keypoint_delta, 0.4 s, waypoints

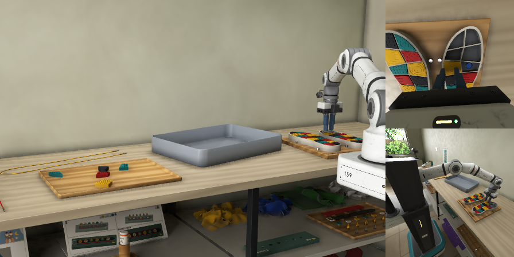R 631 416 2221, 0 100 0, 90 0 43, 22. Base. Camera 492, 0 19 98, 100 -1 0

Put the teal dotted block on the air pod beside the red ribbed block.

R444450469472500471527500528
